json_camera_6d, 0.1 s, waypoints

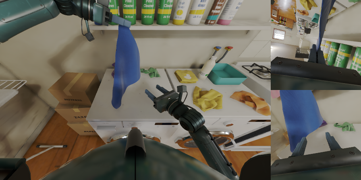R 89 -2 458, -50 -52 70, 86 -35 36, 60. L -31 -264 359, 91 7 40, -26 -67 69, 2. Base. Head 0 45. Camera 1356, 0 -71 -71
{"right": {"position": [0.089, -0.002, 0.458], "rotation": [-0.057, -0.782, -0.621, 0.864, -0.351, 0.362], "gripper": 0.060}, "left": {"position": [-0.031, -0.264, 0.359], "rotation": [-0.316, 0.736, 0.599, -0.256, -0.674, 0.693], "gripper": 0.002}, "base": [0.000, 0.000, 0.000], "head": [0.000, 0.784]}

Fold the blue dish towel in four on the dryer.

{"right": {"position": [0.089, -0.001, 0.458], "rotation": [-0.059, -0.782, -0.620, 0.859, -0.356, 0.368], "gripper": 0.060}, "left": {"position": [-0.031, -0.266, 0.357], "rotation": [-0.214, 0.737, 0.641, -0.253, -0.675, 0.693], "gripper": 0.000}, "base": [0.000, 0.000, 0.000], "head": [0.009, 0.783]}
